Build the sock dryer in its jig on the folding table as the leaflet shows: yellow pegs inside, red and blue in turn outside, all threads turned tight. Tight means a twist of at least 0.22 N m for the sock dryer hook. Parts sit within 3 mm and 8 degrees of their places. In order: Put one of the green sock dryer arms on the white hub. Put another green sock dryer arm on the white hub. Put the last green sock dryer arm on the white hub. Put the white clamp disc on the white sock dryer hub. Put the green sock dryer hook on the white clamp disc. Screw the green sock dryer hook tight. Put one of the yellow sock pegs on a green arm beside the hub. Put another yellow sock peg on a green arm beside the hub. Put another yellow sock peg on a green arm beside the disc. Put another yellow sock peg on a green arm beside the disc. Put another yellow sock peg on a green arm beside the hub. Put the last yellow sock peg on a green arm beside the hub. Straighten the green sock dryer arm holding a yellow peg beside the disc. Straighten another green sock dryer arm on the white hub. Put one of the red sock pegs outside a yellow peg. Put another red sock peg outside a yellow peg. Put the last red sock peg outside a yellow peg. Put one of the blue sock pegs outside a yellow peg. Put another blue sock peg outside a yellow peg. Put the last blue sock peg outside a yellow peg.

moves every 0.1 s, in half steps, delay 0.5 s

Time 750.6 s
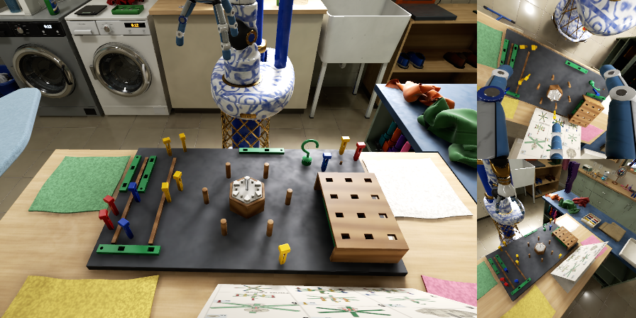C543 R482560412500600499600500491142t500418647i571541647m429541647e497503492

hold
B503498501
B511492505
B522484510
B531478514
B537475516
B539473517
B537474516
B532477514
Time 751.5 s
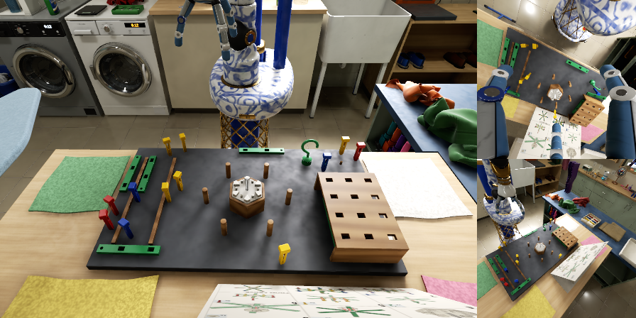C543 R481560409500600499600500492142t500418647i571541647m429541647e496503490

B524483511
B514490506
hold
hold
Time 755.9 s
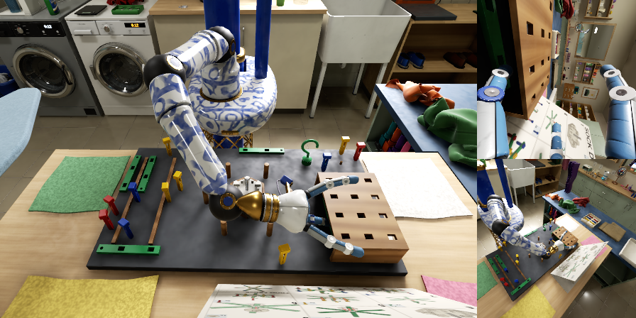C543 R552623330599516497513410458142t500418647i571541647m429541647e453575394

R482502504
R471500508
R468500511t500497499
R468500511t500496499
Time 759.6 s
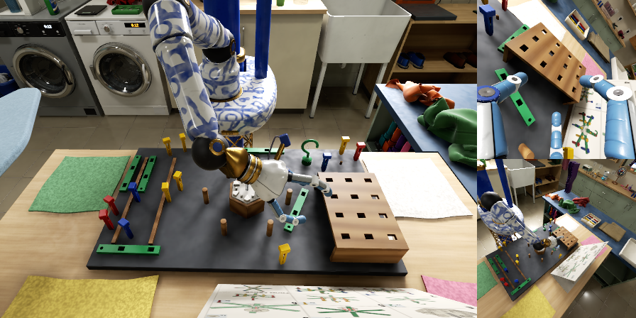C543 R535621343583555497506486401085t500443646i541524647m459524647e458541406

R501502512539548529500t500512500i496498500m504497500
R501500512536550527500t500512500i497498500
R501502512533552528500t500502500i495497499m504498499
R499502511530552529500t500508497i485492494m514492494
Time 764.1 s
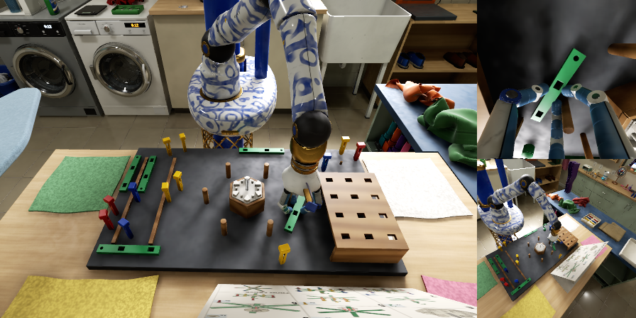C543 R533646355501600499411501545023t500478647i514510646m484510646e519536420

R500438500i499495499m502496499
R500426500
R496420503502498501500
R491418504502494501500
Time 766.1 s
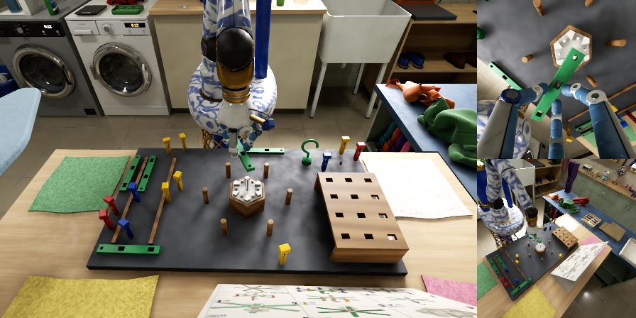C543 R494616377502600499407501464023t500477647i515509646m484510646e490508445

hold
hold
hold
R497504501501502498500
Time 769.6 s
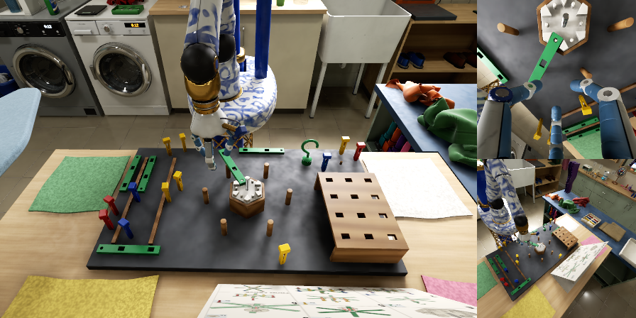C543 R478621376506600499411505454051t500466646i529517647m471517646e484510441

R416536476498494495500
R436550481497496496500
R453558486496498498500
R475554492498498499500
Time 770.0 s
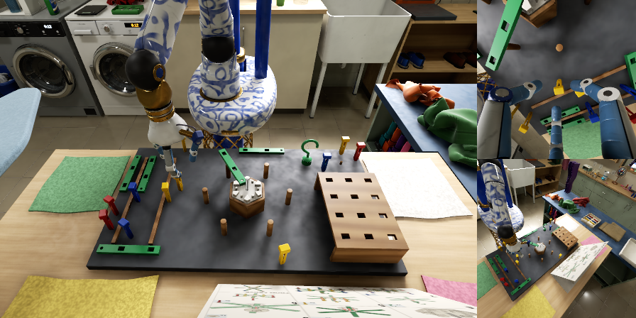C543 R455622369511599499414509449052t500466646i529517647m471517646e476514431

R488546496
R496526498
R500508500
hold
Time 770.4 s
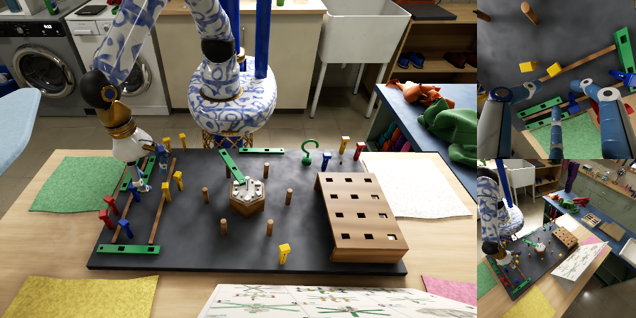C543 R437629364515599499417512445052t500466646i529517647m471517646e465523421

hold
R500500500
hold
R500506500
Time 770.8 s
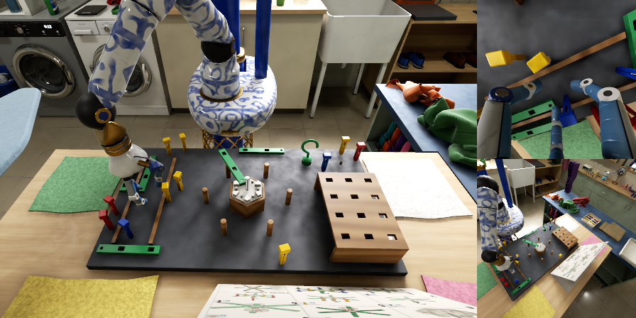C543 R433639363516599499418513445052t500466646i529517647m471517646e462528416

R500516500
R499524497
R499524497
R500518504
R502510519
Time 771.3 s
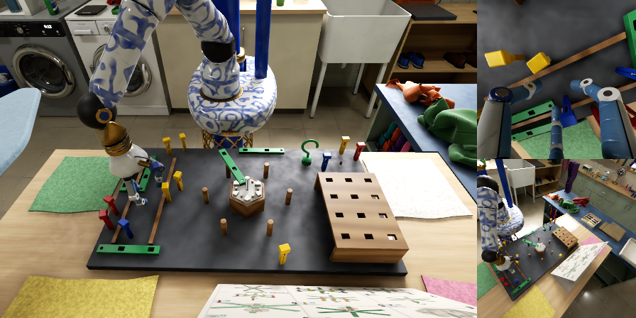C543 R434639363516599499418512445052t500466646i529517647m471517646e462528416

R500504531
R500500536
R499498538
R502498537
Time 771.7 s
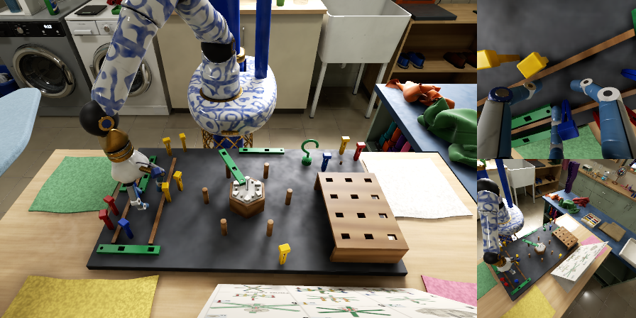C543 R434644362516599499418512445052t500466646i529517647m471517646e461530414

R500500536
R500500536e505488512
R500500536
R502500537
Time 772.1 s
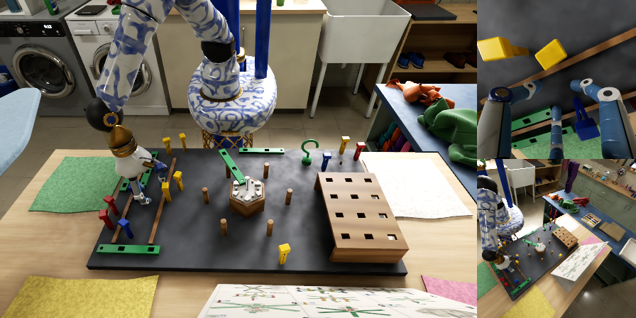C543 R434645369515599498418512445051t500466646i529517647m471517646e460528416

R501500534
R501500530
R501498521
R501498512
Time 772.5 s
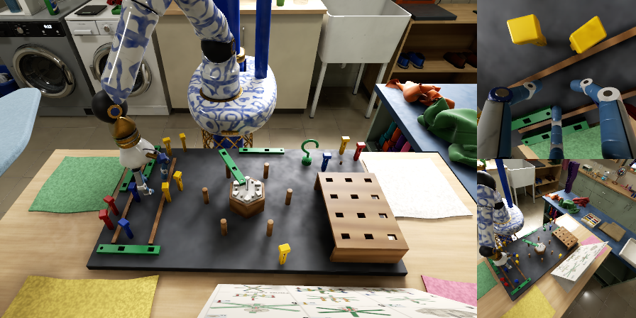C543 R433645375515599498417512445051t500466646i529517647m471517646e460525420

hold
hold
hold
R499486497
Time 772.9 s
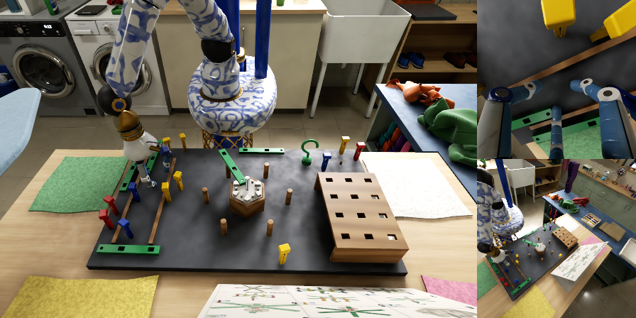C543 R434645383515599498418512445051t500466646i529517647m471517646e461522423

R498468495t500502500i498499500m501499500
R499446497t500504500i496498500m504498500
R496436507501506503500t500504500i496498500
R491438536502522505500t500504500i496498500m504498500
R486448564505536507500t500504500i496498500m503498500
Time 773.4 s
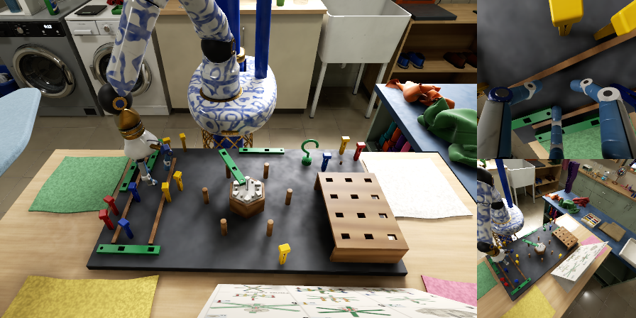C543 R434645384515599498418512445051t500466646i529517647m471517646e461522424

R481460587506548510500i496498499m503498499
R478470594507554513500t500501500i498499500m501499500
R479490595505554512500t500501499i497498499m502499499
R481514587505550512500t500504499i495497499m505497499
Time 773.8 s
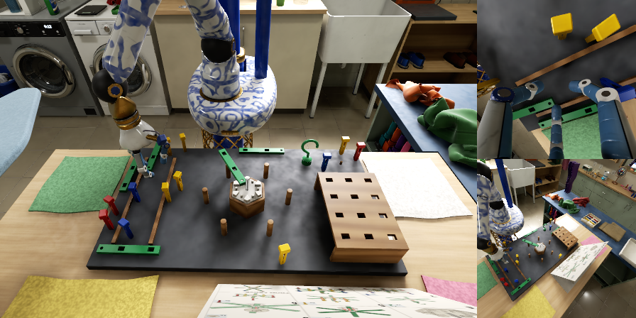C543 R433635384515599498417511446045t500469646i527515647m474515646e464517429

R486540564504536509500t500501500i499499500m501500500
R490556538504522506500t500503500i496498499m503498499
R495556520501512503500t500498501i503502501m497501501
R497546510
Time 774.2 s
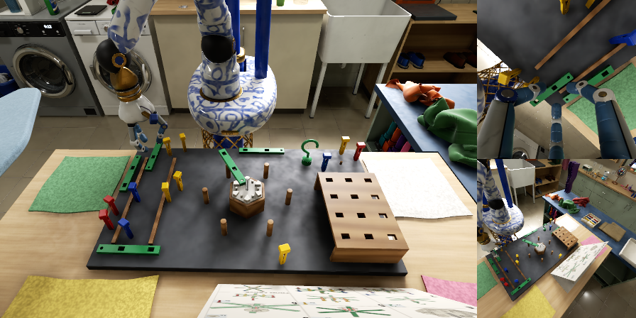C543 R429626400507600498403507476037t500473646i523513646m477513646e468509443

R500526504
Rm499501501
hold
hold
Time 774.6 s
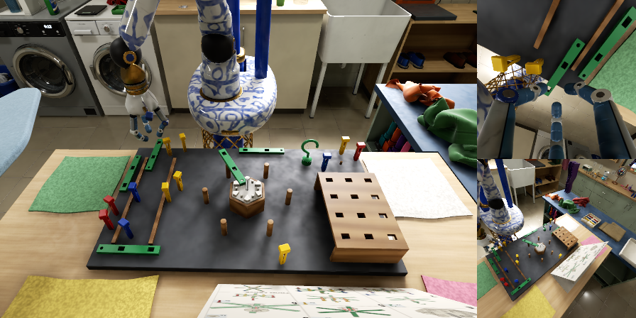C543 R426633414501600499400501503031t500475646i520511646m480512645e468508445

hold
R500516500502500501500
R498532499
R498536499
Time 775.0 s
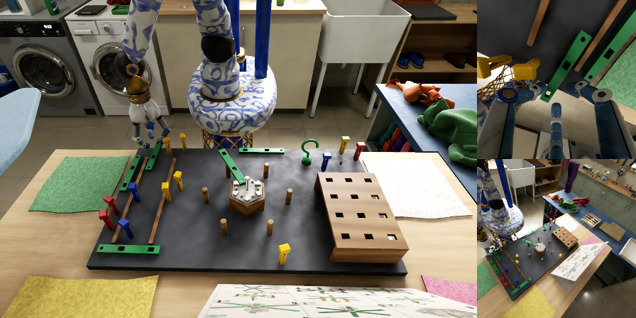C543 R426639415501600499400501505036t500474646i522513646m477513646e465511441

R500528500
R502516501
hold
hold
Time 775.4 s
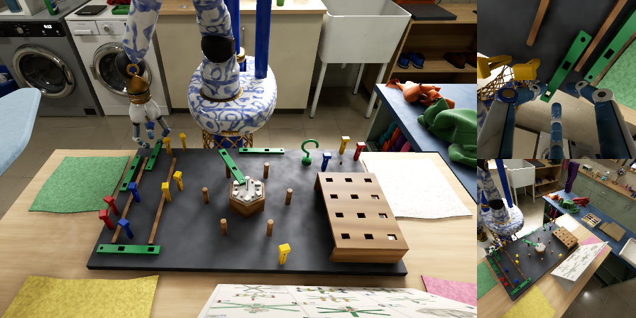C543 R426640415500600499400500505036t500474646i522513646m477513647e465511439

R500500500500498500500t500502500i498499500m503498500
Rt500505500i497498500m505497500
R500500500500500500500
Rt500505500i496497500m505497500
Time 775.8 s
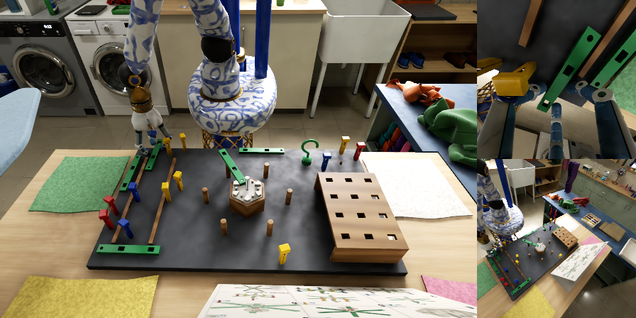C543 R425646415500600499400500505036t500474646i522513646m477513647e462514435

Rt500499500i496497500m501500500
Rt500499500i496497500
Ri495497500
hold
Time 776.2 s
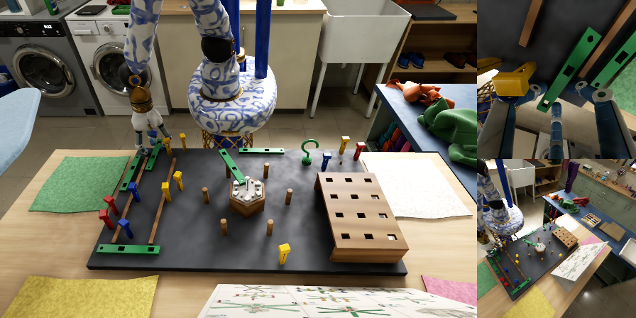C543 R425646415500600499400500504033t500476646i522513646m479512647e462514435

Ri494497500
Ri493496499
hold
Ri492495499
Ri492495498
Ri491495498
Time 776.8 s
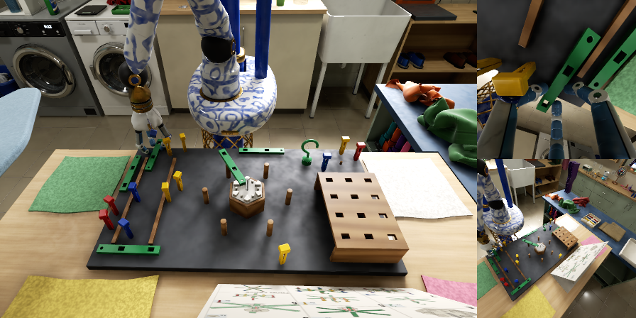C543 R425646414500600499400500505029t500476647i519511648m482511647e462514435

Ri490494498
hold
hold
Rt500503499i491495496m503498499
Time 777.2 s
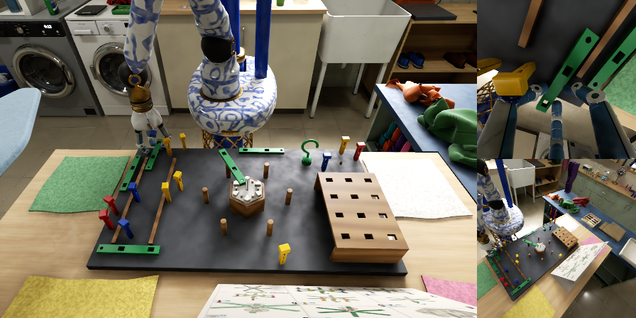C543 R425646414500600498400500505028t500476647i517510649m482511647e462514435

Rt500507498i487493493m507495497
Rt500510497i483490491m510493495
Ri487491493
Rt500509496i493492495
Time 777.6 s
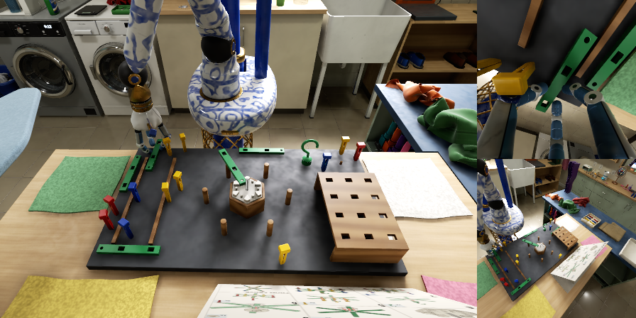C543 R425646414499600498400500505027t500476647i516509650m482511647e462513436

Rt500508497i493492495m504496498
hold
hold
R500482500
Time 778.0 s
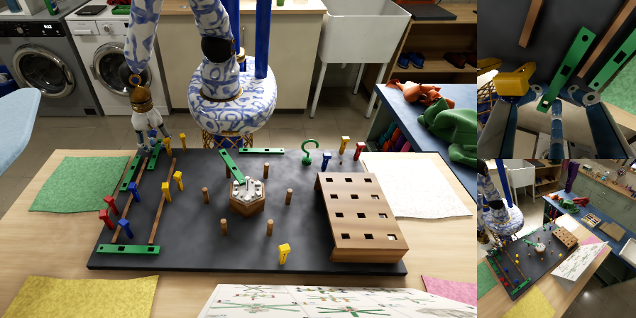C543 R425646415500600499400500505019t500477647i510508647m486509645e462514435

R500460500
R500440500
R502430496500498500500
R510424485500490500500
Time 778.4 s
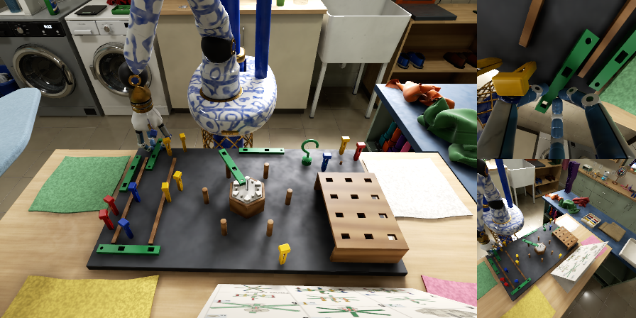C543 R425646415500600499400500505016t500477647i507508646m489508644e462514435

R521428472500478500500
R538448450502460501500
R555470431502444501500
R564488420501436498500
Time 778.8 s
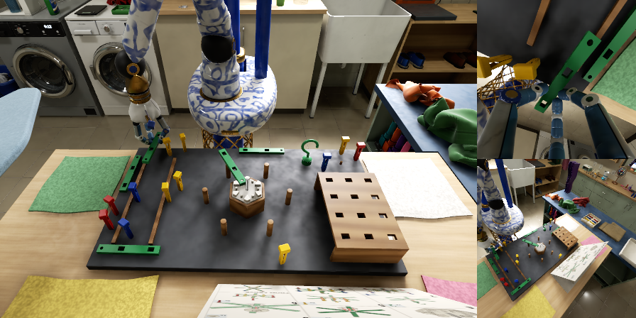C543 R426637415500600499400500505015t500477647i506508646m489508644e466510441

R568496418501434498500
R568500418500432500500
R568500418498432499500
R568500418499432497500
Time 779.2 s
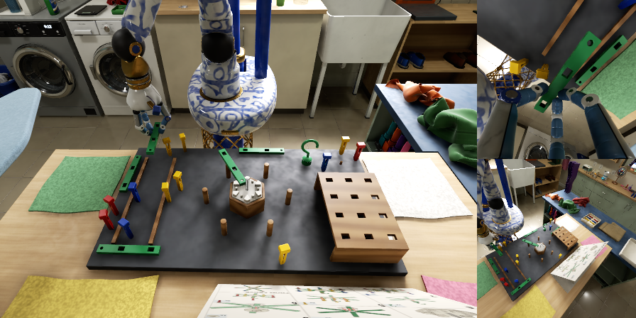C543 R432624407499600499401499483015t500477647i506508646m490508644e472506451

R568500418499432497500i495491495m502497498
R566500417498434499500
R565500419498434499500
R563508424498438499500t500509496i497491496m501497499
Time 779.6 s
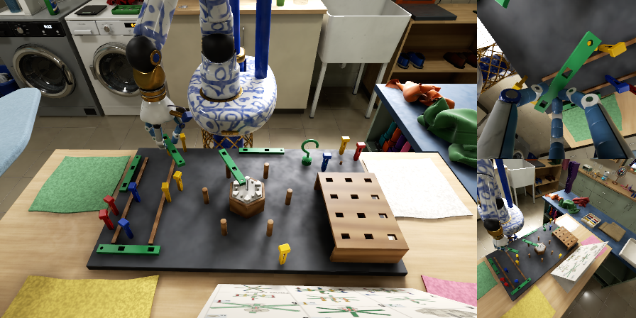C543 R446623390499600500421499439015t500477647i506508646m490508644e475507446

R556516432498444499500
R538526454498462499500
R519530476498480499500i495493496m502498499
R506520492
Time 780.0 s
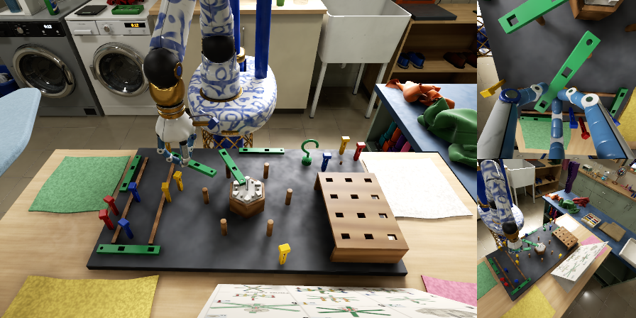C543 R460623373500600500459500409014t500476647i505508645m490507643e478511437

hold
hold
hold
R504504497504494500500
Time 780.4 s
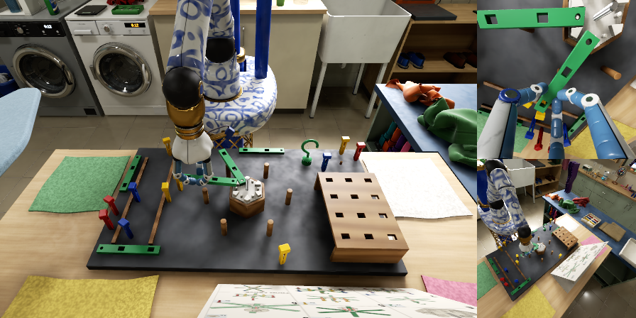C543 R471627361500600500493500400014t500476647i504507645m490507643e480517427

R508508497508490502500
R506512496
R503512499504498502500
R500512500
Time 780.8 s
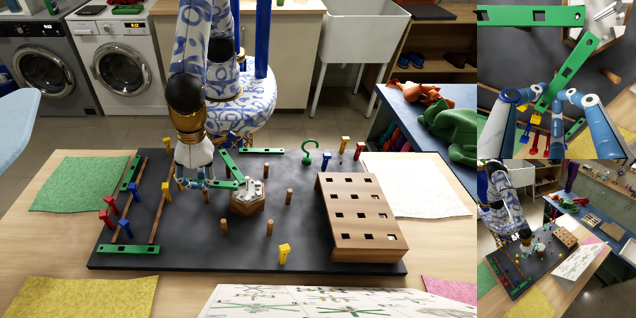C543 R471629360500600499494499400014t500476647i504508645m490507643e480518425

R500510500500498500500
hold
hold
hold
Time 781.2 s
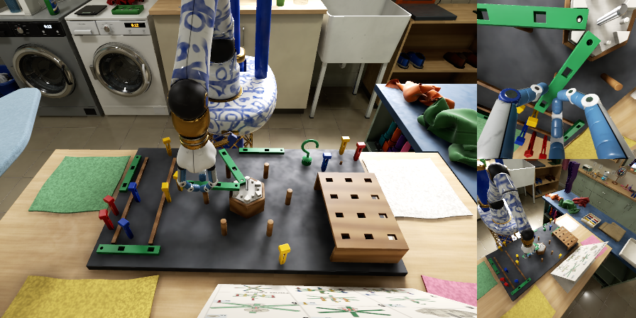C543 R472630360499600503499503400014t500476647i504508645m490507643e481520423

Rt500506497i497494497
Rt500502499i499498499m501499500
Rt500499500i501500500m499500500
Rt500499500i501501500m499501500
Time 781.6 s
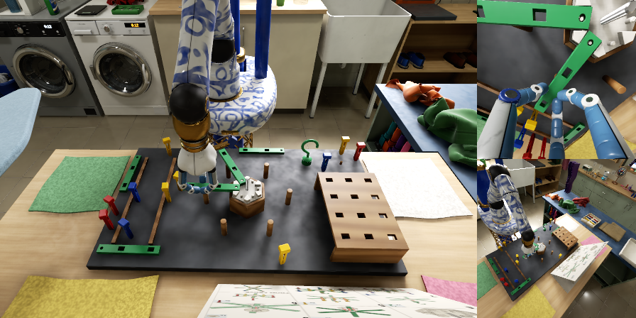C543 R472632360499600503500503400014t500477647i504508645m490507643e481521422

Rt500498500i502501500m498501500
Rt500498500i503501500m497502500
Rt500495500i508503501m493503501
Rt500495500i515505501m491504502
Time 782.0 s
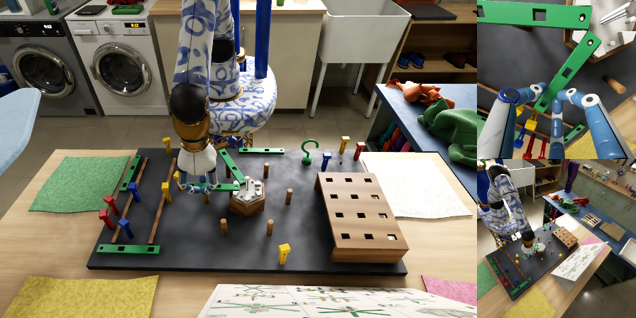C543 R472632360499600503500503400015t500476647i504508645m490507643e481521422

Rt500498500i515504502m491504503
Rt500501500m493503502
R500496500t500504500
R504480500
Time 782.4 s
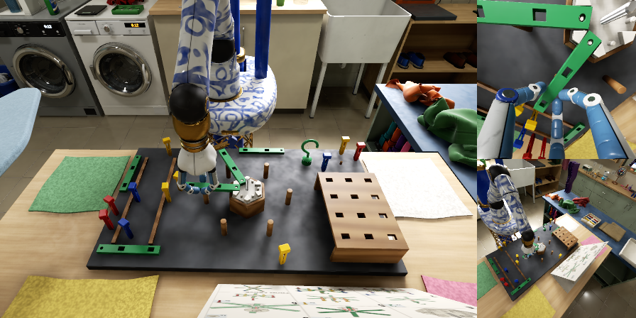C543 R472632360499600503500503400019t500473647i506510645m488509643e481521422

R513460502500498500500
R535446506498492499500i501500500
R560444510498484499500
R583456513498478499500
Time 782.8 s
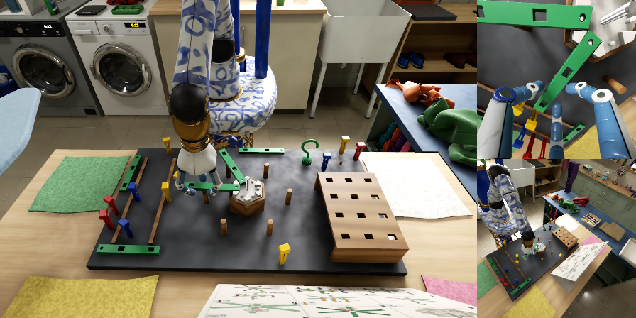C543 R472632360499600503500503400037t500470647i521514646m479513646e481521422

R599472516496476498500
R609484519496474498500
R612490518496472500500
R614494519496472500500
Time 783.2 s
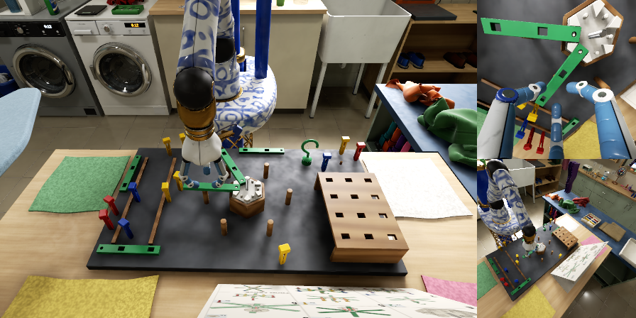C543 R477623360499600502504502400037t500473647i523514647m477514646e482518426

R615496520495470497500
R614494519495472497500
R614494519496472500500
R614494519496472500500
